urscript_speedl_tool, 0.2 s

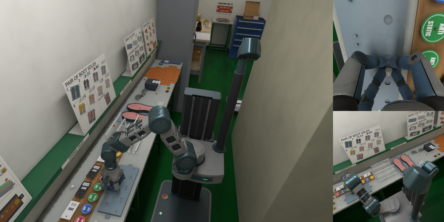R -231 973 687, 0 100 -2, -56 1 83, 21, tips 0 -19 156, 16 0 155, 0 22 156, -21 0 157. Base. Camera 1855, 3 56 83, 100 -5 0

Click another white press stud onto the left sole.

speedl(in_tool([-0.001, 0.002, -0.007, 0.04, 0.03, 0.00]), a=5)
rq_move(244)
set_thumb([0.000, 0.000, 0.000])
set_index([0.000, 0.000, 0.000])
set_middle([0.000, 0.000, 0.000])
set_ring([0.000, 0.000, 0.000])
set_base([0.000, 0.000, 0.00])
